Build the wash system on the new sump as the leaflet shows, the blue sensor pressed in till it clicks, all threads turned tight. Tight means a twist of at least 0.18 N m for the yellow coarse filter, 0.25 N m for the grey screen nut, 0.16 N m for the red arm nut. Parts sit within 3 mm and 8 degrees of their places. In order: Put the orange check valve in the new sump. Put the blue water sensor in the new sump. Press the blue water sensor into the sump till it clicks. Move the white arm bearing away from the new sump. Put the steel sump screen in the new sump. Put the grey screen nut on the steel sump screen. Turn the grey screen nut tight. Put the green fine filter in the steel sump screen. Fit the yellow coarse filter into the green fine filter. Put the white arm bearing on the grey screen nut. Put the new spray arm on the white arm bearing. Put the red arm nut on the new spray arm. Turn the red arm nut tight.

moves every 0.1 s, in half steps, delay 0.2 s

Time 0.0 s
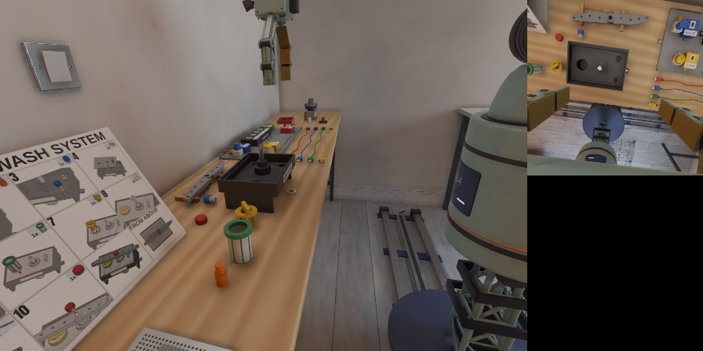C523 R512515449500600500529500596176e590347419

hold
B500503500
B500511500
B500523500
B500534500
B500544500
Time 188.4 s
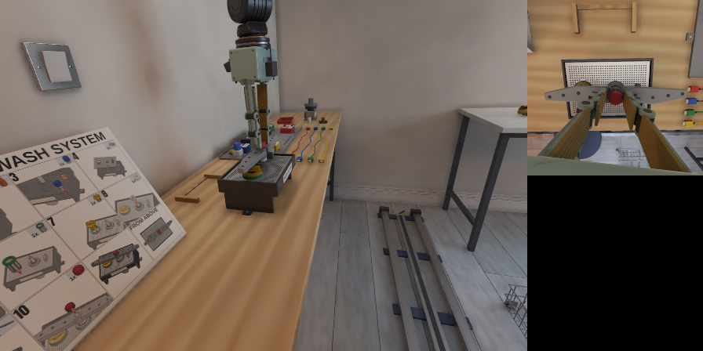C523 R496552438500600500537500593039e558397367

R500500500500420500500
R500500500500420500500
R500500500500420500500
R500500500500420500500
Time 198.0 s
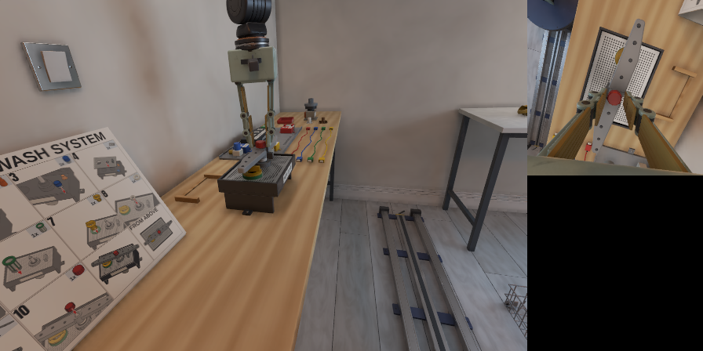C523 R496553438500600500400500504039e558397367

R500498500500442500500
R500500500500474500500
hold
hold
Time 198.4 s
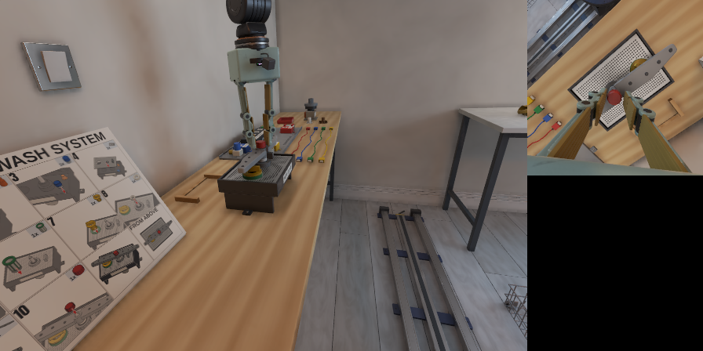C523 R496552438501600500410501456036e558397367

hold
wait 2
R497502499501534502500
R497502499501568502500
R497502499500582500500
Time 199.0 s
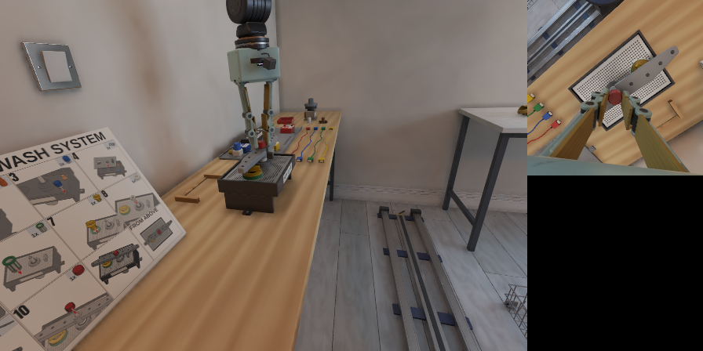C523 R496552438501600500411501455029e558397367

R497502499500582500500
R497502499500582500500
R497502499499584503500
R497502499499582503500
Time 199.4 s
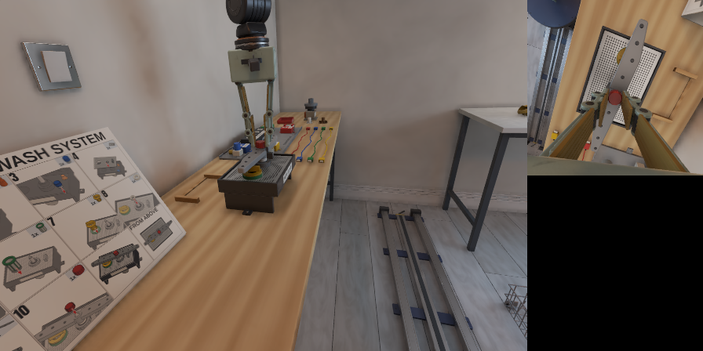C523 R496553438501600500401501516029e558397366

R497502499500582500500
R497502499500582500500
R497502499500582500500
R497502499499582503500
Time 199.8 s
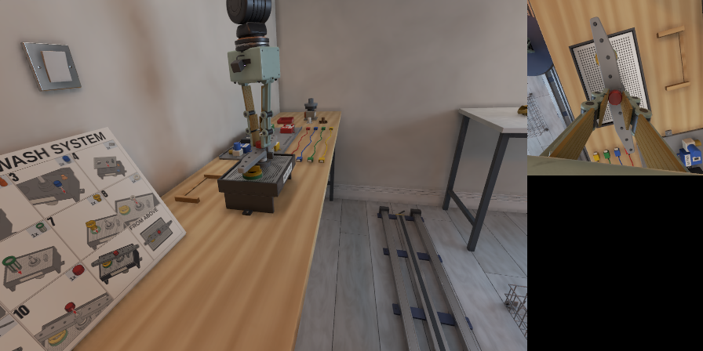C523 R496553438501600500428501570029e558398367

R497502499500582500500
R497502499501584502500
R497500499500584500500
R497500499501582502500
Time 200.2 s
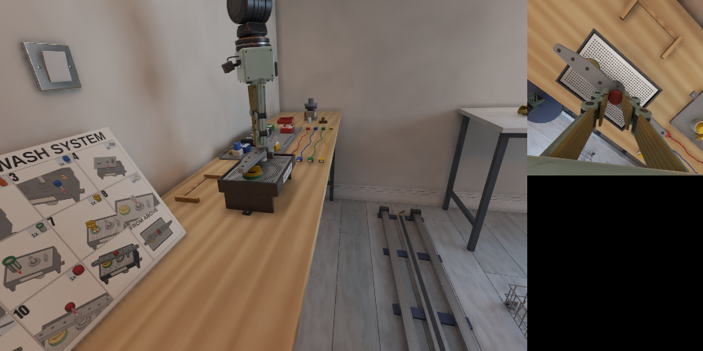C523 R496553438501600500481500598029e558398367

R497500499500582500500
R497500499501582502500
R497500499500582500500
R497500499500582500500
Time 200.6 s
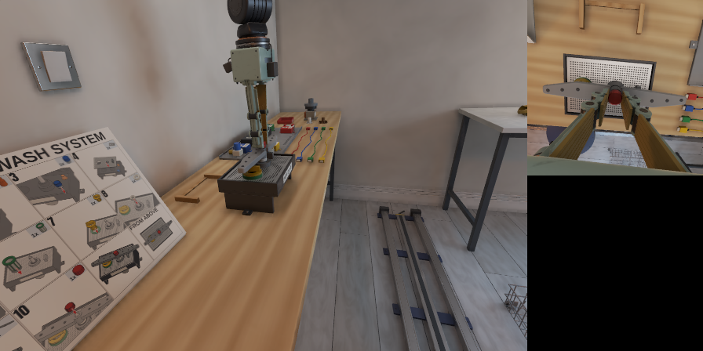C523 R496553438500600500542500591029e558397367

R497500499500582500500
R497500499501584502500
R497500499501584502500
R497500499498582501500
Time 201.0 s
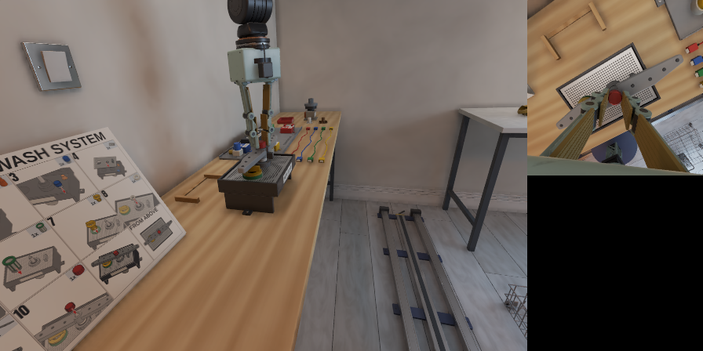C523 R496553438500600500582500557029e558397367

R497500499498582501500
R497500499501582502500
R497500499501582502500
R497500499500582500500
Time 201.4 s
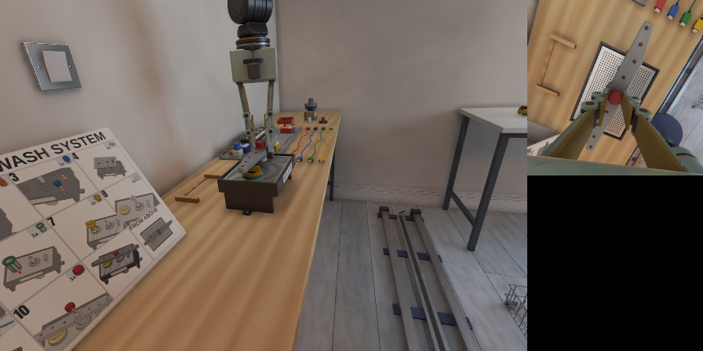C523 R496553438500600500600500492029e558397367

R497500499498582501500
R497500499501582502500
R497502499501584502500
R497502499501582502500
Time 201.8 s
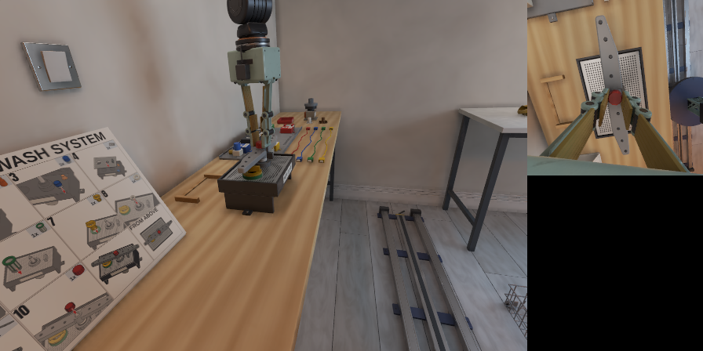C523 R496553438500600500577500436029e558397366

R497502499499582503500
R497502499501582502500
R497502499500582500500
R497502499500582500500
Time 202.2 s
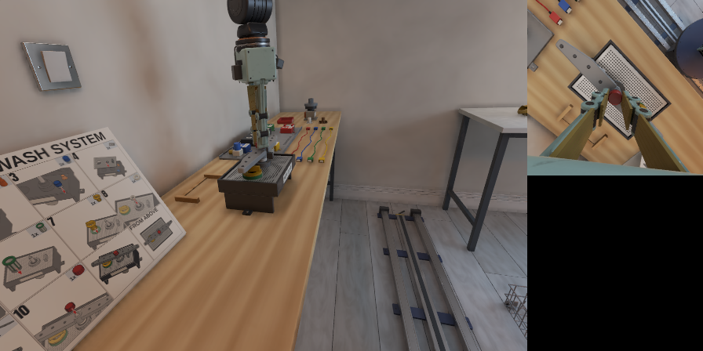C523 R496553438500600500526500403029e558397366

R497500499501584502500
R497500499501584502500
R497500499501570502510
R497500499500538500500
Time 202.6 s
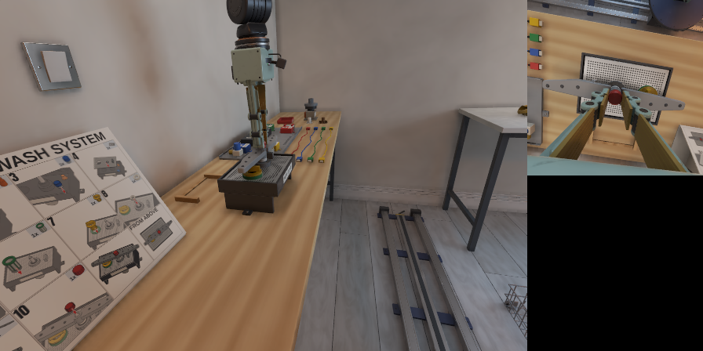C523 R496553438501600501473501404029e558397366

hold
hold
R500500500501488502500
R500500500500456500500
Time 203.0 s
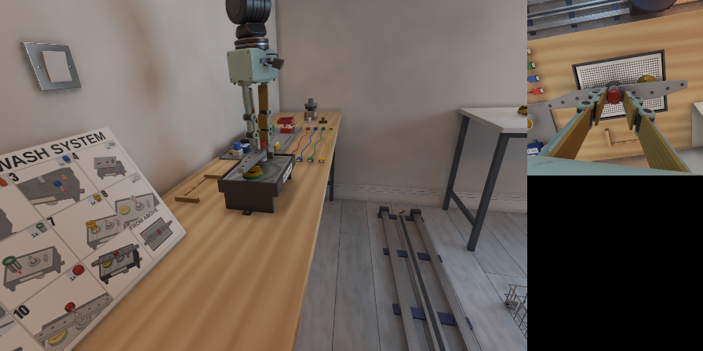C523 R496553438501600500444501417039e557397366

R500500500500428500500
R500502500500418500500
R502500499500420500500
R500500500500420500500
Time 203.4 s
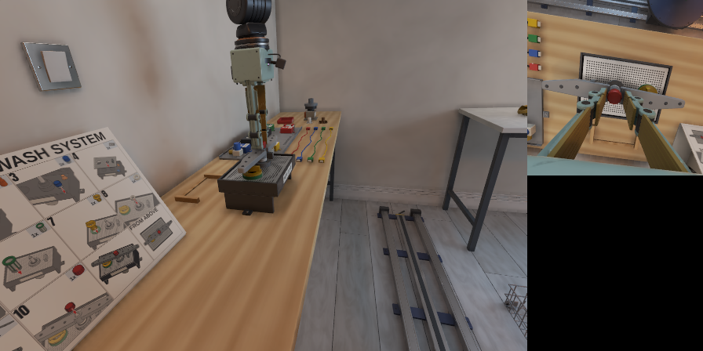C523 R496553438500600501478501402039e558397366

R500500500500418500500
R500500500500418500500
R500500500500420500500
R500500500500420500500
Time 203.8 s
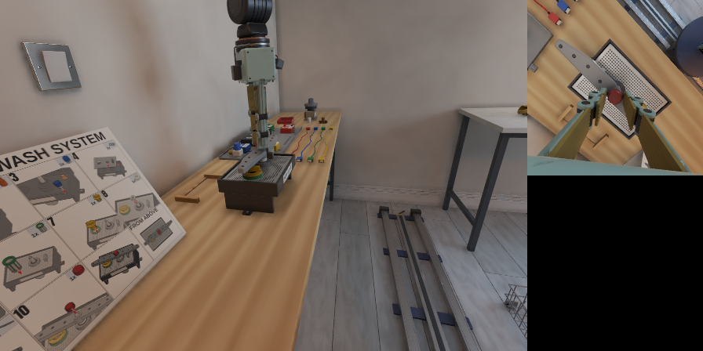C523 R496553438500600501539501408039e558397366

R500500500500418500500
R500500500500418500500
R500500500500420500500
R500500500500420500500
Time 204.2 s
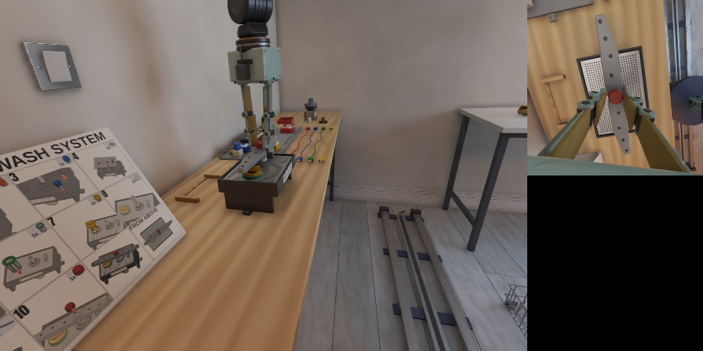C523 R496553438499600501586501448039e558397366

R500500500500418500500
R500500500500418500500
R500500500500420500500
R501500502500420500500
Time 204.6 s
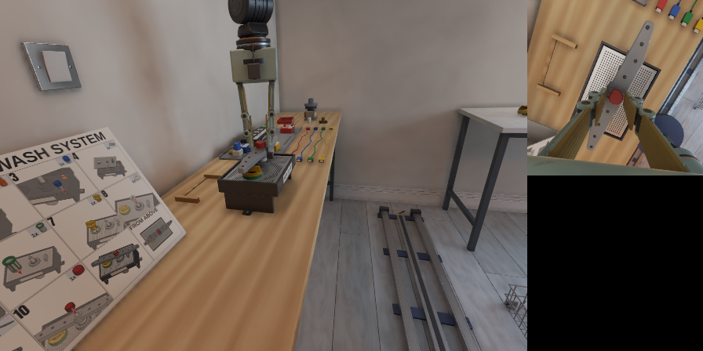C523 R496553438499600500600501507039e558397366

R501500502500428500461
R500500500500456500500
hold
hold
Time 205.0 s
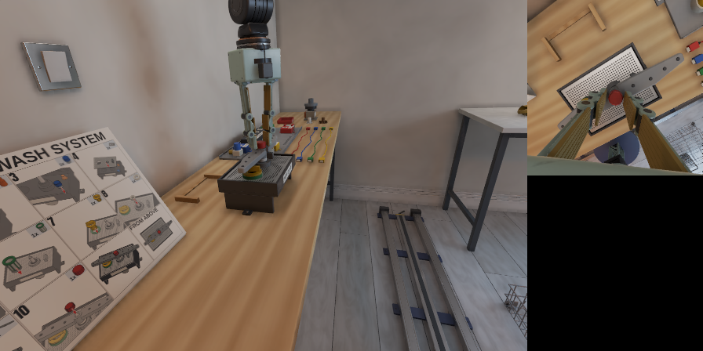C523 R496553438499600499581501559039e558397367

hold
hold
hold
hold
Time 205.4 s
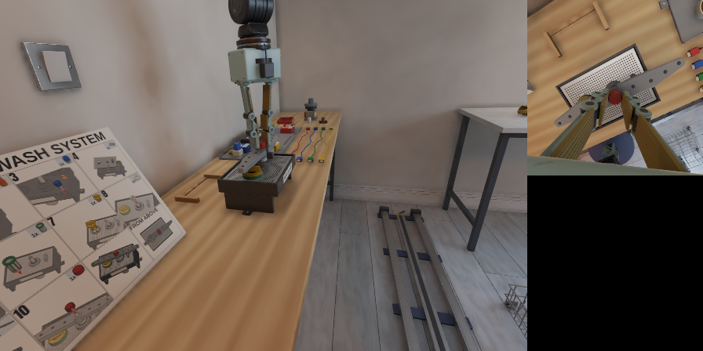C523 R496553438499600500579501561029e558397367

R497500499500530500500
R497500499500560500500
R497500499500572500500
R497500499500574500500
R497500499500574500500
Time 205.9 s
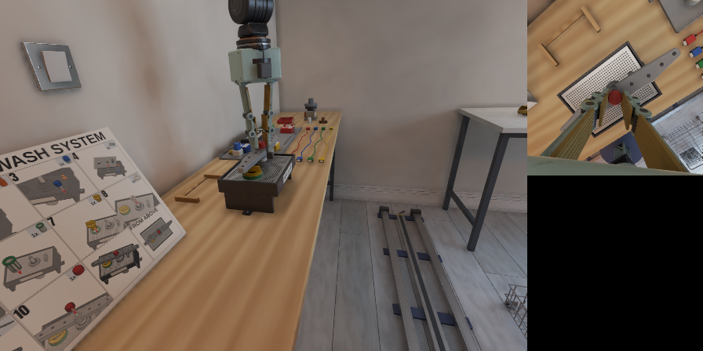C523 R496553438499600500590501543028e558397367

R497500499500574500500
R497500499500572500500
R497500499500572500500
R497500499500574500500
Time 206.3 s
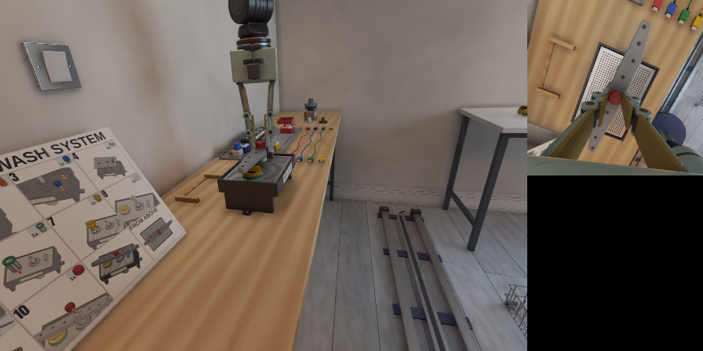C523 R496553438499600500599501489028e558397366

R497500499500574500500
R497500499498572501500
R497500499498572501500
R497500499500574500500
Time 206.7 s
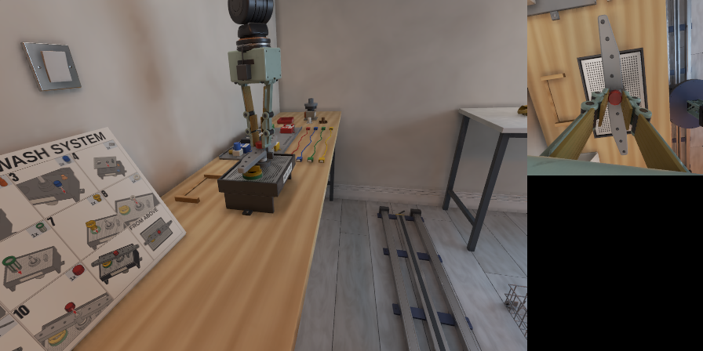C523 R496553438500600501579501439028e558397366

R497500499500570500500
R497500499498552501500
R497500499498534501500
R497500499500528500500
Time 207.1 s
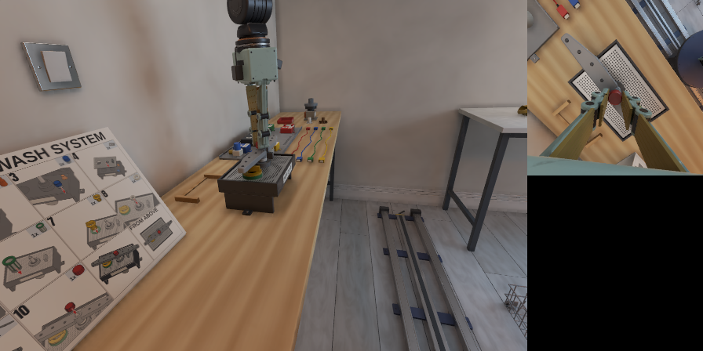C523 R496553438500600501538501407028e558397366

R497500499500526500500
R497500499498526501500
R497500499499526503500
R497500499501526502500
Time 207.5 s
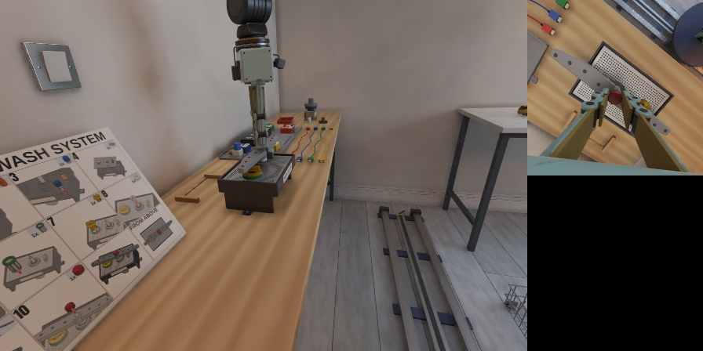C523 R496553438501600501517501401028e558397366

R497500499500526500500
R497500499500518500500
hold
hold
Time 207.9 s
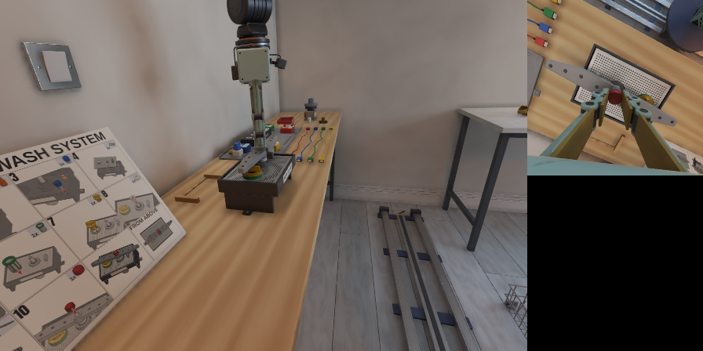C523 R496553438500600501500501400028e558397366

R499500498500516500500
R499500498500526500500
R499500498500520500500
hold
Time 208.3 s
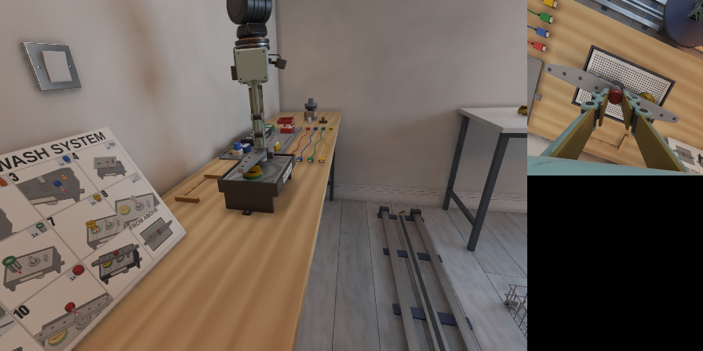C523 R496553438500600501496501400028e558397366

hold
R500500500500500500500
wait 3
R500500500500500500516
hold
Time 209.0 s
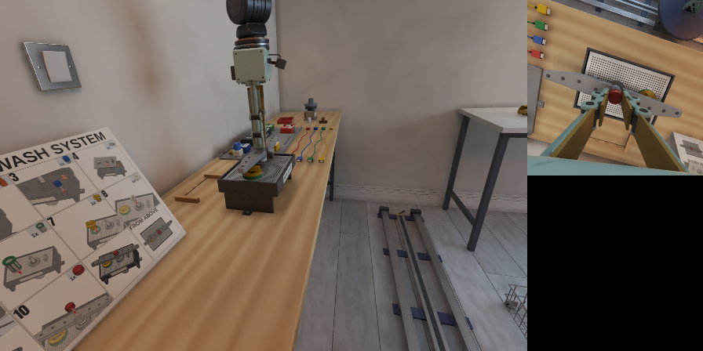C523 R496553438500600501486501401028e558397366

hold
hold
hold
R500494500500502500500
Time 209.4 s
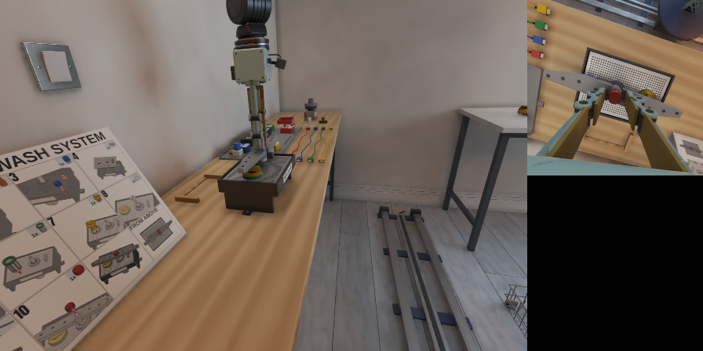C523 R496553438500600501486501401045e558397366

R501484497500504500500
R501464497
R500444500500502500540
R500422500500500500540
R500406500498500501540
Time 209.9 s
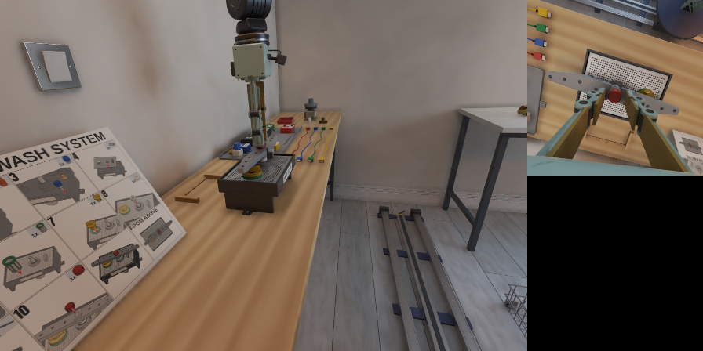C523 R496550438500600501485501401044e559396365

R500406500498500501540
R500416500499500498534
R500438500499500498500
R500460500
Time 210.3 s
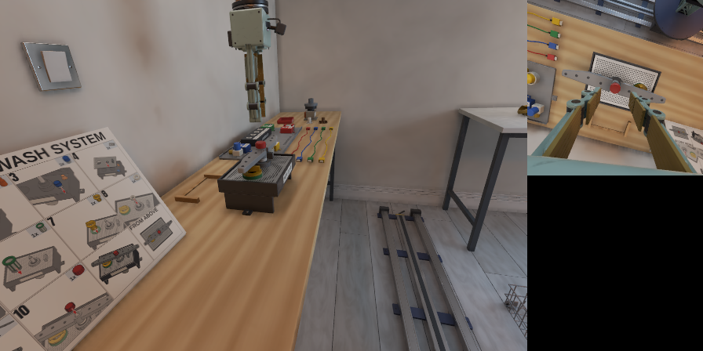C523 R496530438499600501484501401070e565390358

R500484500
hold
hold
hold
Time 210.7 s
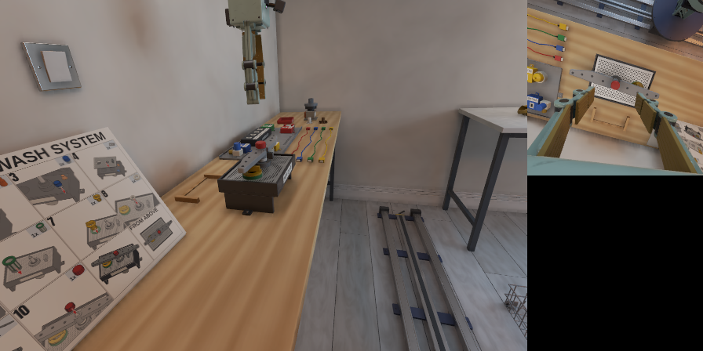C523 R496520438500600501484501401090e567388356

hold
hold
hold
hold
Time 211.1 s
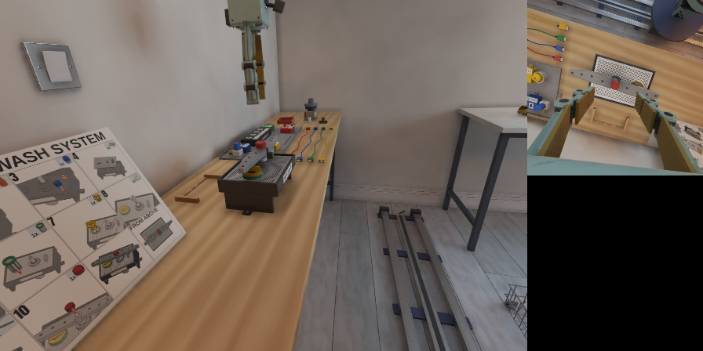C523 R496521438500600501484501401090e567388356

hold
hold
hold
hold
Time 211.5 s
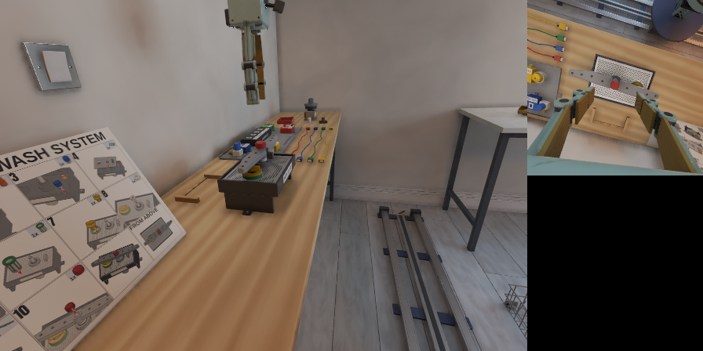C523 R496521438500600501484501401090e567388356

done
